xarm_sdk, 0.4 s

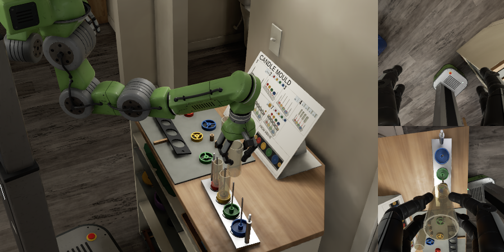R 417 -527 245, 2 7 -100, -97 26 -1, 24, tips 19 -20 146, 18 20 146, -18 20 146, -18 -20 146. L 363 478 249, 0 0 -100, 61 -79 0, 126, tips 18 74 147, 18 -74 147, -18 -74 147, -18 74 147. Base. Camera -302 -1359 1200, 44 66 -61, 83 -55 0
right.set_servo_cartesian([416.5, -527.1, 245.3, -179.6, 4.1, -104.9])
right.set_gripper_position(162)
right.move_thumb(18.7, -19.8, 145.7)
right.move_index(18.4, 20.3, 145.6)
right.move_middle(-18.4, 20.4, 145.9)
right.move_ring(-18.4, -20.4, 145.8)
left.set_servo_cartesian([362.8, 478.0, 249.4, -179.9, 0.2, 37.7])
left.set_gripper_position(850)
left.move_thumb(18.4, 74.0, 146.6)
left.move_index(18.4, -74.1, 146.5)
left.move_middle(-18.4, -74.1, 146.5)
left.move_ring(-18.4, 74.1, 146.5)
base.move(0.0, 0.0, 0.0)

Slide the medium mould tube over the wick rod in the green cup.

right.set_servo_cartesian([404.1, -548.8, 152.9, -179.8, 3.6, -104.9])
right.set_gripper_position(61)
right.move_thumb(18.4, -13.6, 143.2)
right.move_index(18.4, 10.6, 142.1)
right.move_middle(-18.4, 9.8, 142.4)
right.move_ring(-18.4, -9.4, 142.5)
base.move(0.0, -0.1, 0.0)
